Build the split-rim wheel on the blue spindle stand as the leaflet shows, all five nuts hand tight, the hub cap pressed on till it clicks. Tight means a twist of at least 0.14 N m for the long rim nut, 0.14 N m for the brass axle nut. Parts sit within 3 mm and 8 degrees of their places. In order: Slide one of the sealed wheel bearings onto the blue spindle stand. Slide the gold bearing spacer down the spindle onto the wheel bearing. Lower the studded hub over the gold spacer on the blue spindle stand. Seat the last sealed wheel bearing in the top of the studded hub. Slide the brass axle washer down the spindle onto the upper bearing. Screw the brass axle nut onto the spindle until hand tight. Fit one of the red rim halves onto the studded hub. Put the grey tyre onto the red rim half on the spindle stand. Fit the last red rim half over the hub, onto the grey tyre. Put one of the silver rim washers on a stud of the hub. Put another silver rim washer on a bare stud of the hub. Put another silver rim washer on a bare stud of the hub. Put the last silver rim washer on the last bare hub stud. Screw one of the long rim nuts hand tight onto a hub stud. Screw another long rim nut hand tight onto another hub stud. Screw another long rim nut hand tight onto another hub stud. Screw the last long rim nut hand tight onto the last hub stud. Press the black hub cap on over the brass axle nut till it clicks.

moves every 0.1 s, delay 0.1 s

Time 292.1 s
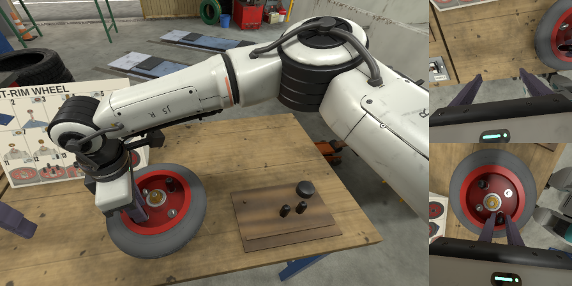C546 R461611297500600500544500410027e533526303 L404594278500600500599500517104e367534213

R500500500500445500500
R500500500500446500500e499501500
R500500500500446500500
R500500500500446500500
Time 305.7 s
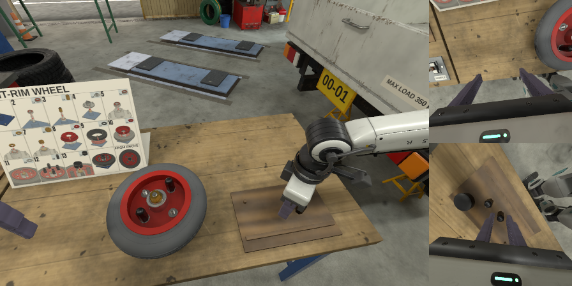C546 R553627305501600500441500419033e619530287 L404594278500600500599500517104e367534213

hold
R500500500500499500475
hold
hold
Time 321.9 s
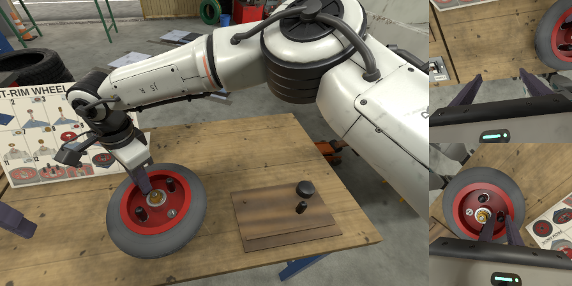C546 R458610314500600500419500558027e528521300 L404594278500600500599500517104e367534213

R500500500500445500500
R500500500500445500500
R500500500500446500500
R500500500500446500500
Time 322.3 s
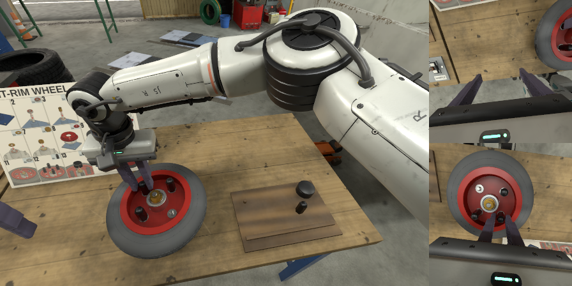C546 R458610314500600500402500478027e529525301 L404594278500600500599500517104e367534213

R500501500500446500500
R500500500500446500500
R500500500500446500500
R500500500499446500500
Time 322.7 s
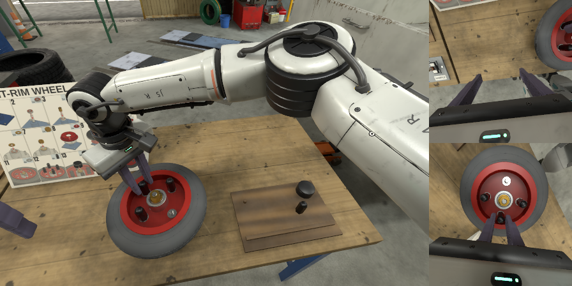C546 R458610314500600500450500413027e530527302 L404594278500600500599500517104e367534213

R500500500499445500500
R500500500500445500500
R500501500500446500500
R499500500500446500500
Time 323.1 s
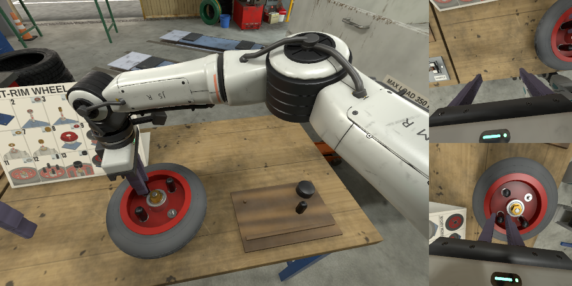C546 R458610314500600500531500405027e531530303 L404594278500600500599500517104e367534213

R500500500500446500500
R500500499500446500500
R500500500500446500500
R500500500500445499500e498500499
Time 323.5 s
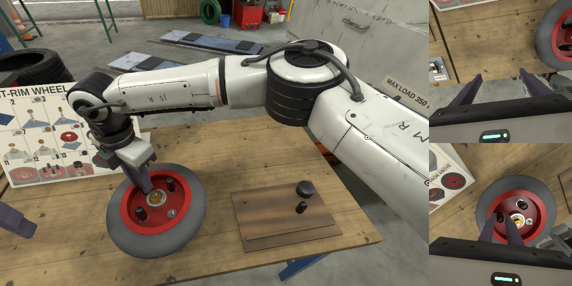C546 R458610314500600500591500459027e531532303 L404594278500600500599500517104e367534213

R500500500500445499500
R500500500500448500500
R500500500499456500500
R500500500500467500500
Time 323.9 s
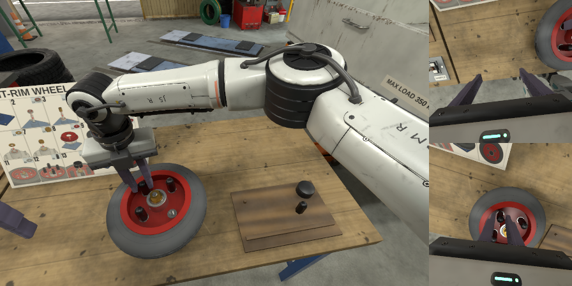C546 R458611314500600500592500539027e531533303 L404594278500600500599500517104e367534213

R500500500500482500500
hold
hold
R500501500500500500481
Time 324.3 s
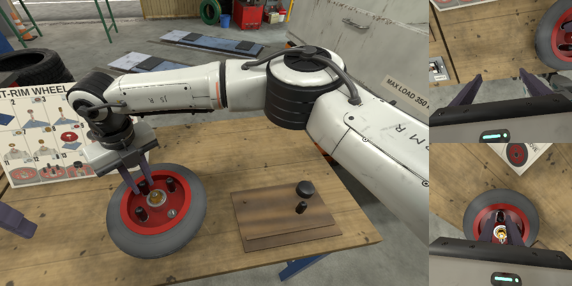C546 R458610314500600500575500566027e531533303 L404594278500600500599500517104e367534213

hold
R500500500
hold
hold
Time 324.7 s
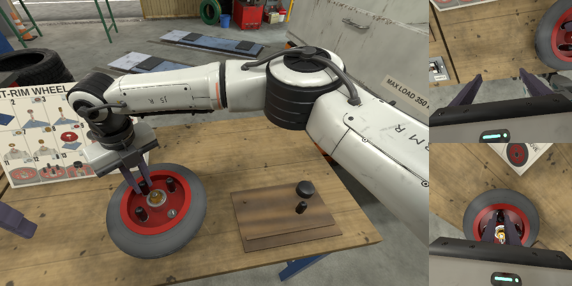C546 R458611314500600500575500566018e531534303 L404594278500600500599500517104e367534213

hold
R500500500500504500500
R500500500500524500500
R500500500500544500500
R500500500500552500500
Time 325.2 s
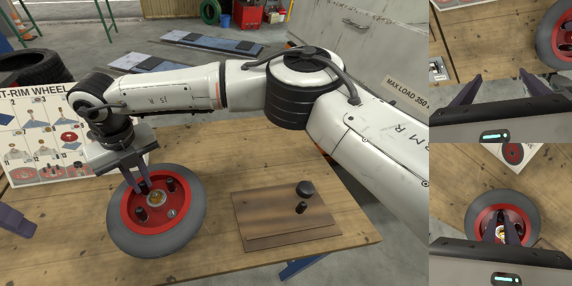C546 R458611314500600500585500553018e531533303 L404594278500600500599500517104e367534213

R500500500500554500500
R500500500500555500500
R500500500500554500500
R501500500501554500500
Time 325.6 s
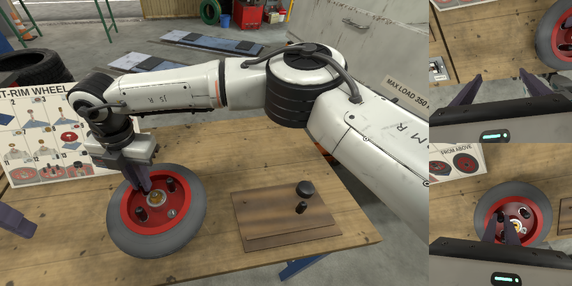C546 R458611314500600500597500474018e531532303 L404594278500600500599500517104e367534213

R501500500501555500500e498492499
R501500501500555500500
R500500500500554499500
R500500500500554499500
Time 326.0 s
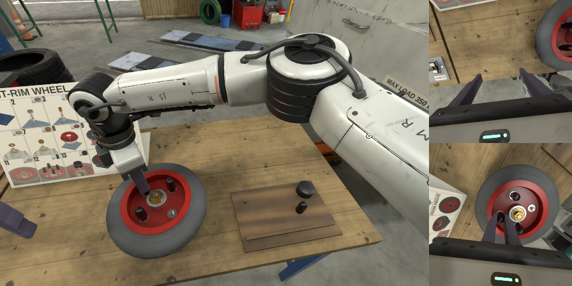C546 R458611314500600500546500411018e531530303 L404594278500600500599500517104e367534213

R501500500500554500500
R501499500501554500500
R501500500500555499500
R500500500500555499500
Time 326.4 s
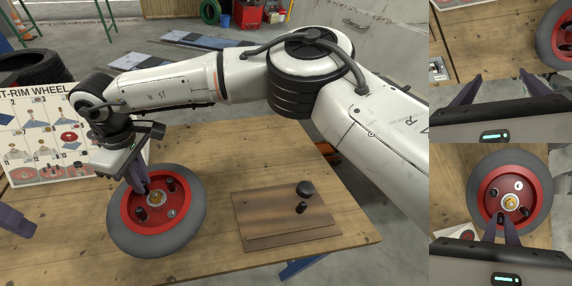C546 R458611314500600500465500406018e531528302 L404594278500600500599500517104e367534213

R500500500500554499500
R501499500500554500500
R501499500500554500500e497489497
R500500500500554499500
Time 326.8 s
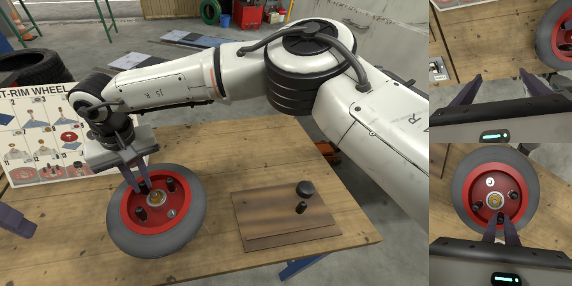C546 R458611314500600500407500463018e530526302 L404594278500600500599500517104e367534213

R500500500500555499500
R500499500500555500500
R500499500500554500500
R500500500500554499500
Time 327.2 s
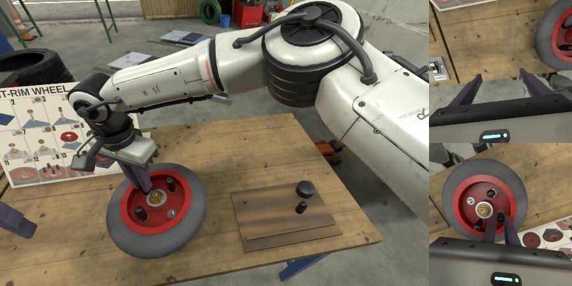C546 R458611314500600500410500544018e528522300 L404594278500600500599500517104e367534213

R500500500500553500500
R500499500500543500500
R500499500500531500510
R500499500500518500509
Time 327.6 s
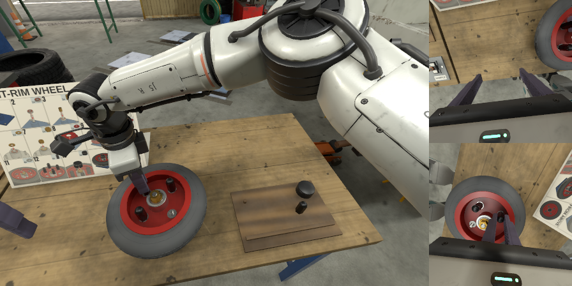C546 R458611314500600500465500594018e527519299 L404594278500600500599500517104e367534213

R500499500500507500500
hold
hold
hold
